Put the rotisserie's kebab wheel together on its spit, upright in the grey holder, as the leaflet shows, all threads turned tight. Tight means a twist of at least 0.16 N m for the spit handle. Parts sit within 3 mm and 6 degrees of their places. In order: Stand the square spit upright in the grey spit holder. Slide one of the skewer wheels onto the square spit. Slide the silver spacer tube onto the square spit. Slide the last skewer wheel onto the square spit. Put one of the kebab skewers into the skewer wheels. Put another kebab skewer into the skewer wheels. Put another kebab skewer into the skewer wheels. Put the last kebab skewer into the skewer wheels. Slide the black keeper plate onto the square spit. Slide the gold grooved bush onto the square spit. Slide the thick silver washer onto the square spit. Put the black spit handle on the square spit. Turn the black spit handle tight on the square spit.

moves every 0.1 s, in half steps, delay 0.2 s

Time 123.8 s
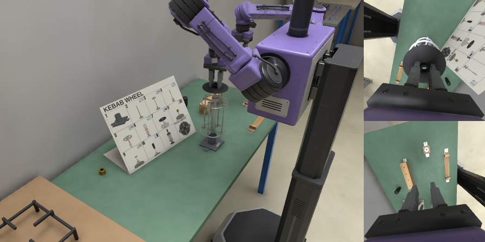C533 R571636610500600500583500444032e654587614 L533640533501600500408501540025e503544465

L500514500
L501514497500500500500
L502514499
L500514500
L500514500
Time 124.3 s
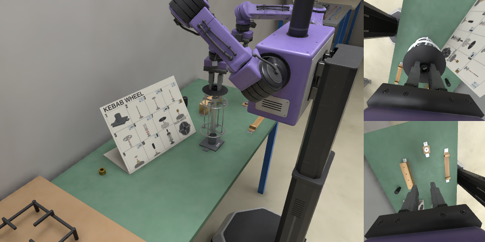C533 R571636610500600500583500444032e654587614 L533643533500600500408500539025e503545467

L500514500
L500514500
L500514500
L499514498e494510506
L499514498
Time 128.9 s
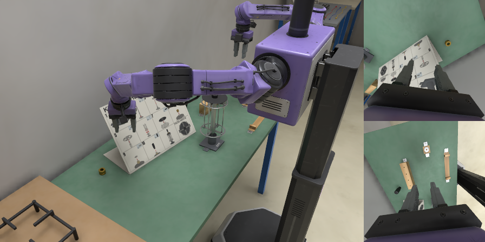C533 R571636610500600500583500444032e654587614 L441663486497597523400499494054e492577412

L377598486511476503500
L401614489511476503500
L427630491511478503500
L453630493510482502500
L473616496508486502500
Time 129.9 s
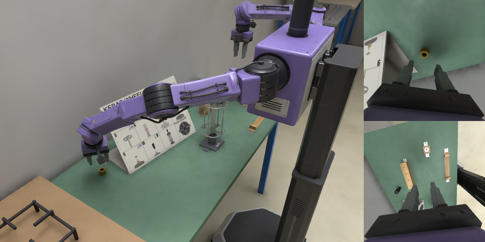C533 R570636610500600500583500444032e654587614 L413698483491594533404500472054e483601435

hold
hold
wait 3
L503524501
L505546502
L506562503
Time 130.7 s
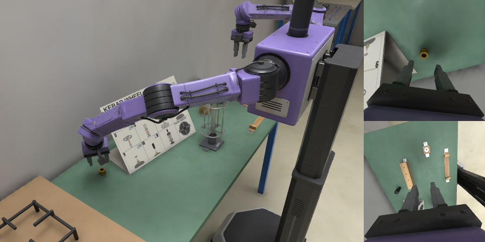C533 R571636610500600500583500444032e654587614 L413699483490594533404500471054e483602435

L505562504
L504556503
L501548502
L502534499
hold
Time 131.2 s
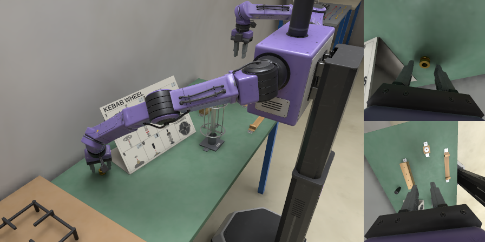C533 R571636610500600500583500444032e654587614 L414710484490594533404500471054e484609440

L500508500
hold
hold
L500500500500500500460
L500500500500500500460
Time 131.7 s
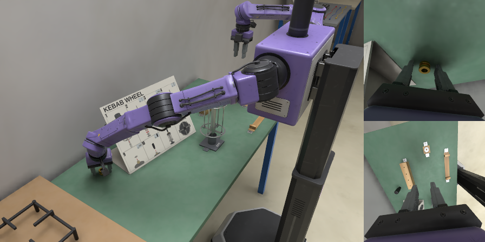C533 R571636610500600500583500444032e654587614 L414713484490594533404500471054e484613442

L500500500500500500464
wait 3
L500470500
L500440500500502500500
L500400500500510500500
L506374499502518499500e493414440
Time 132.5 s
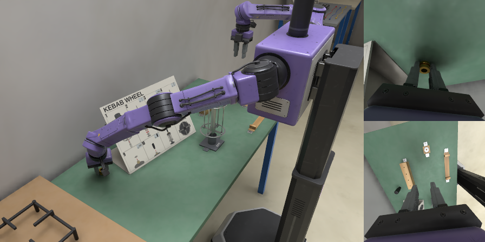C533 R571636610500600500583500444032e654587614 L414713484490594533404500471027e484613442

L521358500501526497500e500410432
L540356503501532497500e510410422
L568366509499538498500e521416416
L598382513500544500500
L619398515500546500500
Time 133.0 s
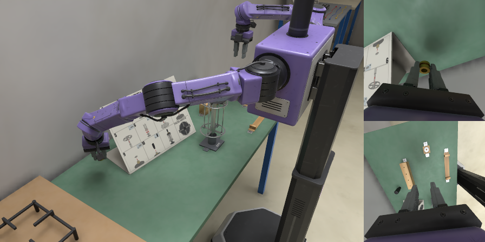C533 R571636610500600500583500444032e654587614 L416691484493594534402500482027e483596431

L631406516500548500500
L636412518499548498500
L638414517499548498500
L639416519499548498500
L638416517499548498500
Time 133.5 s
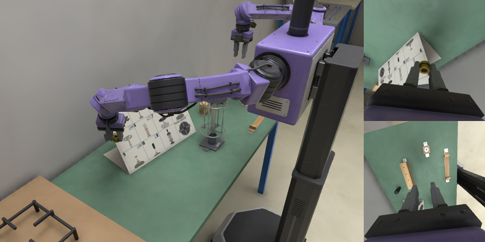C533 R571636610500600500583500444032e654587614 L437670486502594534401499510027e490584413

L638414517501548497500
L637414515499548498500
L637416515499548498500
L637416515499548498500e523508472
L639418519499548498500
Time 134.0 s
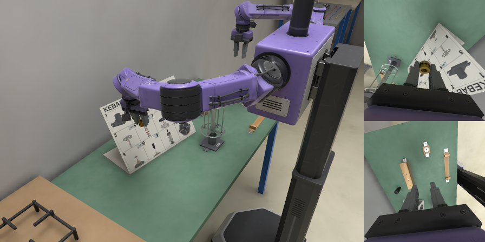C533 R571636610500600500583500444032e654587614 L463654490513594532408499540027e498583402

L639420523499546498500
L637428536499546498500
L636438550499542498500
L630454569499538498500
L624468588499534498500
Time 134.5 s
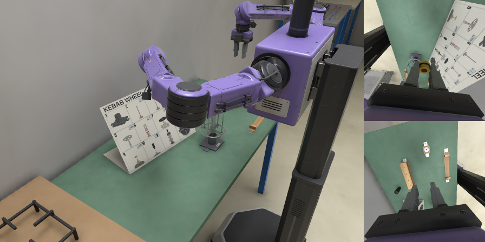C533 R571636609500600500583500444032e654587614 L489639494522594527424499565027e500583399

L617482601500530500500e454420613
L613492610502528499500
L611496615502526499500
L608498617504524498500
L604500614502522499500
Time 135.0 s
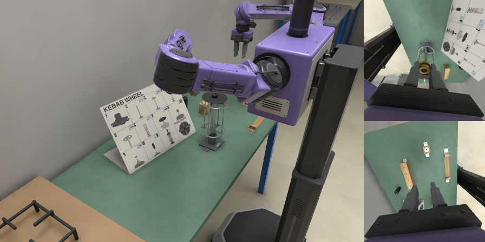C533 R571636610500600500583500444032e654587614 L511632509526594520440500580027e493568415

L595502606504520498500e492468642
L575514580502516499500e495488614
L551524552e496500577
L529522528
L513514511
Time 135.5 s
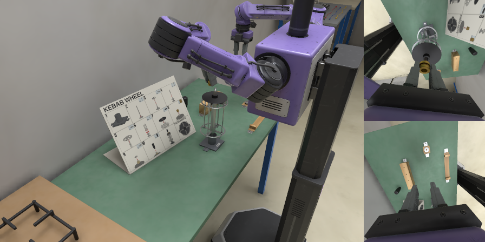C533 R571636610500600500583500444032e654587614 L530633530529594516453500588027e490558443

L505506504502502499500
hold
hold
hold
hold
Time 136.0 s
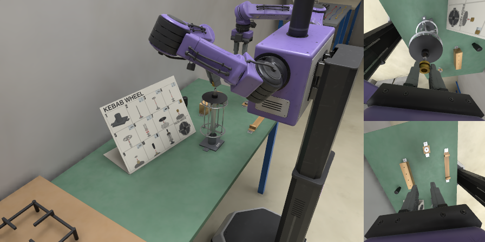C533 R571636609500600500583500444032e654587614 L533636533530594516455499589027e490559449

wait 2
L500502500
L500506500
L500512500
L500514500
L502514499
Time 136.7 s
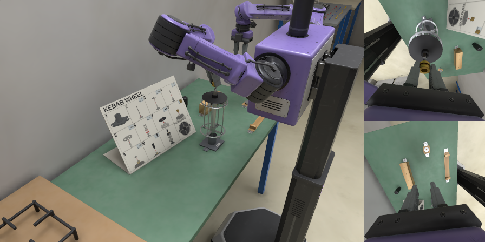C533 R571636610500600500583500444032e654587614 L533636533530594516455499589027e489559449

L502514499
L502514499
L500516500
L500516500
L500516500
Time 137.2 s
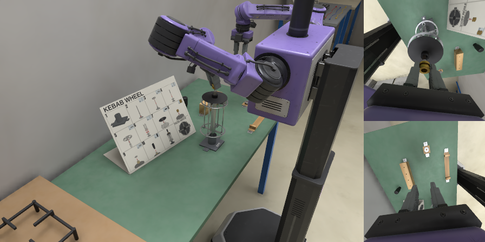C533 R571636610500600500583500444032e654587614 L533639533530594516455499589027e489560450

L500516500
L500514500
L500514500
L500514500
L500516500
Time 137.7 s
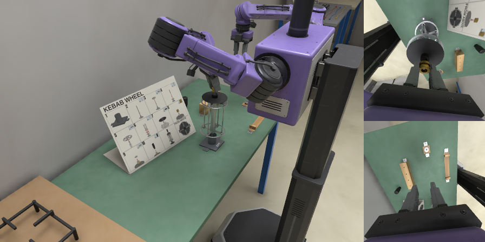C533 R571636610500600500583500444032e654587614 L533642533530594516455499589027e489561451

L500516500
L499516498
L499514498
L500512500
L502508499
